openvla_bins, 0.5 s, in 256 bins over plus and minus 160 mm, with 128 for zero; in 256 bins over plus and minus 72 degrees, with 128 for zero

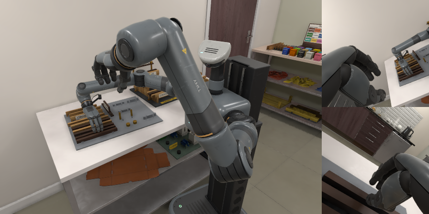R -350 120 1193, 20 94 29, 47 17 -87, 19, tips 17 29 124, 25 64 125, 6 64 124, -14 65 121. L -127 -68 589, -18 65 74, 63 65 -42, 29, tips 17 -24 123, 26 -70 125, 6 -70 124, -15 -70 121. Base. Camera 728, -3 -88 -48

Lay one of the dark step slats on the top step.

130 137 129 128 128 128 55 128 128 128 128 129 127 128 129 128 128 129 128 128 128 128 128 128 128 77 128 128 128 128 128 128 128 128 128 128 128 128 128 128 128
